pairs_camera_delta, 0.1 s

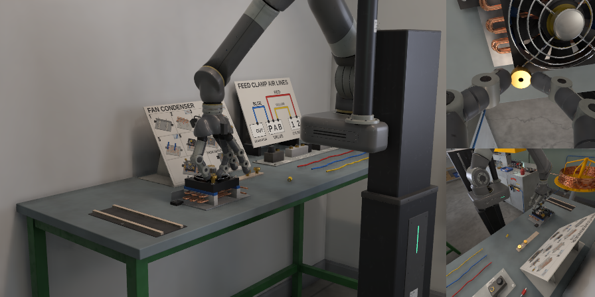R -30 69 1591, 0 98 19, 80 -11 58, 20, tips 0 -23 176, 30 103 173, 0 21 178, -30 103 173. Base. Camera 466, 0 -98 -18

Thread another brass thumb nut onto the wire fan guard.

position x=+0 y=-1 z=+0 rotation rx=+0.0 ry=-0.3 rz=+0.0 grip=-14 thumb thumb_x=+0 thumb_y=+1 thumb_z=+0 index index_x=+0 index_y=+1 index_z=-1 middle middle_x=+0 middle_y=-1 middle_z=+0 ring ring_x=+0 ring_y=+1 ring_z=-1 | base forward=+0 left=+0 turn_left=+0.0
